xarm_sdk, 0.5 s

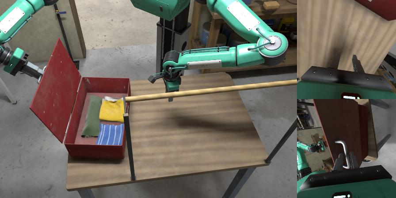R 741 -123 342, -41 60 -68, 38 -57 -73, 22. L 393 296 163, 1 1 -100, -66 -75 -1, 39. Base. Camera 1095 682 1091, -52 -38 -77, -58 81 0
right.set_servo_cartesian([741.0, -123.1, 341.6, -133.2, 0.1, 34.0])
right.set_gripper_position(169)
left.set_servo_cartesian([393.2, 295.8, 163.2, -179.5, -0.1, -41.6])
left.set_gripper_position(303)
base.move(0.0, 0.0, 0.0)

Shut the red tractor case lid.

right.set_servo_cartesian([735.5, -115.6, 333.4, -133.2, 0.1, 33.9])
left.set_servo_cartesian([393.1, 296.0, 163.2, -179.5, -0.1, -41.6])
